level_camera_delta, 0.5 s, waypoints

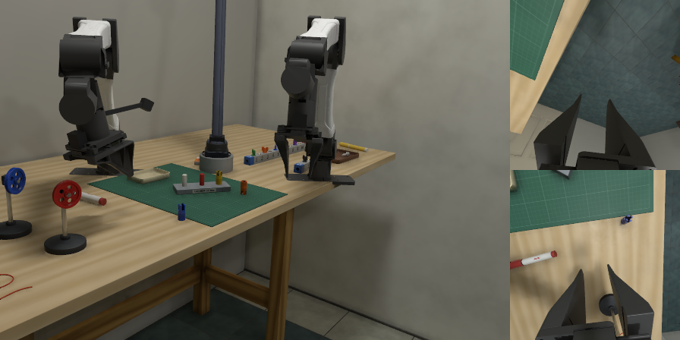R -258 277 951, 17 98 15, 84 -6 -53, 41. L 108 275 987, -3 95 -31, 99 -3 -16, 44. Camera 1186, 1 27 96, 100 -5 0

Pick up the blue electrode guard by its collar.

R578527490534552488492 L379486530470524510490
